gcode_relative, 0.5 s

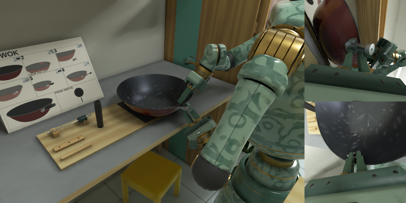R 363 134 99, 36 42 -84, 9 -91 -41, 9. L 343 137 75, 80 -22 56, -60 -24 76, 16. Base. Camera 24 830 537, 49 -71 -50, -82 -57 1

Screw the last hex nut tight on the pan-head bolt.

T1 G91 G1 X0.0 Y0.0 Z0.0 A0.0 B0.0 C0.0 S6.3
T2 G91 G1 X-1.8 Y0.8 Z2.1 A-23.1 B2.8 C-16.4 S12.2
